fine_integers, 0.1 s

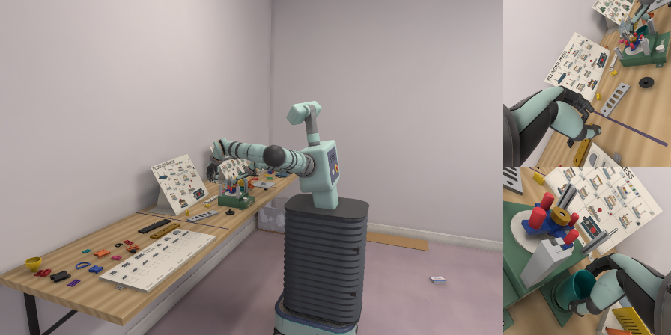R 545 -108 64, 0 0 -100, 97 26 0, 48, tips 12 8 104, 21 69 106, 5 69 105. L 465 388 251, 0 0 -100, -88 48 0, 23, tips 12 -22 105, 20 -57 105, 6 -57 105. Base. Camera -335 1812 687, 38 -90 -22, -92 -39 1
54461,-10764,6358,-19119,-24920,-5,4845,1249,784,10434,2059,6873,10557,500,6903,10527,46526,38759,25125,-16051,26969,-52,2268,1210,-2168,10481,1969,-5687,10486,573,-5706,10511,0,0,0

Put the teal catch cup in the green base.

54489,-10751,6287,-19111,-24925,-1,3350,1299,2246,10320,1997,6235,10524,497,6148,10340,46522,38760,25126,-16057,26978,-36,2263,1221,-2148,10484,1966,-5691,10484,573,-5700,10512,-4,4,0
